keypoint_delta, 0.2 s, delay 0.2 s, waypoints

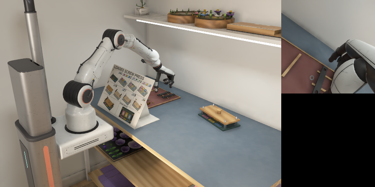R 161 738 1881, 0 100 1, 81 -1 59, 77, tips 21 -1 177, 21 134 178, 9 62 105, -14 57 94, -30 56 85. Base. Camera 799, 0 38 92, 100 1 0

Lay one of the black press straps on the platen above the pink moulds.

R500505499505500503497499498t500500500i500500500m500500500r500500500l500500500 B500500500
